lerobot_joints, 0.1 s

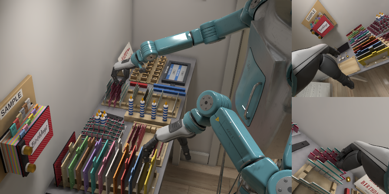R joints 33 45 -42 67 26 -37 42, 566 -435 81, 13 -3 -99, 96 -25 14, 0, tips 15 40 123, 24 53 125, 6 54 124. L joints 40 59 -48 139 35 -88 64, 390 230 267, 0 0 -100, -100 0 0, 96, tips 15 12 123, 21 -106 124, 4 -106 125. Torso joints 436. Base. Camera 480 1007 1016, -2 -82 -57, -100 0 3
{"right_j1.pos": 33.3, "right_j2.pos": 44.7, "right_j3.pos": -41.6, "right_j4.pos": 67.5, "right_j5.pos": 25.6, "right_j6.pos": -36.9, "right_j7.pos": 42.2, "right_grip.pos": 0, "right_thumb_x.pos": 15.4, "right_thumb_y.pos": 40.5, "right_thumb_z.pos": 123.4, "right_index_x.pos": 23.6, "right_index_y.pos": 53.0, "right_index_z.pos": 125.1, "right_middle_x.pos": 6.1, "right_middle_y.pos": 53.7, "right_middle_z.pos": 124.3, "left_j1.pos": 40.0, "left_j2.pos": 58.7, "left_j3.pos": -48.2, "left_j4.pos": 138.8, "left_j5.pos": 35.0, "left_j6.pos": -88.5, "left_j7.pos": 63.9, "left_grip.pos": 100, "left_thumb_x.pos": 15.2, "left_thumb_y.pos": 12.0, "left_thumb_z.pos": 123.1, "left_index_x.pos": 21.2, "left_index_y.pos": -105.7, "left_index_z.pos": 124.2, "left_middle_x.pos": 4.1, "left_middle_y.pos": -106.2, "left_middle_z.pos": 125.3, "t1.pos": 436.4, "forward.pos": 0.0, "left.pos": 0.0, "turn_left.pos": 0.0}

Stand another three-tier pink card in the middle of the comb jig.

{"right_j1.pos": 33.4, "right_j2.pos": 44.8, "right_j3.pos": -41.6, "right_j4.pos": 67.6, "right_j5.pos": 25.8, "right_j6.pos": -37.0, "right_j7.pos": 42.2, "right_grip.pos": 0, "right_thumb_x.pos": 16.4, "right_thumb_y.pos": 47.5, "right_thumb_z.pos": 121.4, "right_index_x.pos": 22.9, "right_index_y.pos": 49.3, "right_index_z.pos": 123.9, "right_middle_x.pos": 6.5, "right_middle_y.pos": 51.0, "right_middle_z.pos": 122.7, "left_j1.pos": 40.0, "left_j2.pos": 58.7, "left_j3.pos": -48.2, "left_j4.pos": 138.7, "left_j5.pos": 35.0, "left_j6.pos": -88.5, "left_j7.pos": 63.9, "left_grip.pos": 100, "left_thumb_x.pos": 15.2, "left_thumb_y.pos": 12.0, "left_thumb_z.pos": 123.1, "left_index_x.pos": 21.2, "left_index_y.pos": -105.7, "left_index_z.pos": 124.2, "left_middle_x.pos": 4.1, "left_middle_y.pos": -106.2, "left_middle_z.pos": 125.3, "t1.pos": 436.4, "forward.pos": 0.0, "left.pos": 0.0, "turn_left.pos": 0.0}
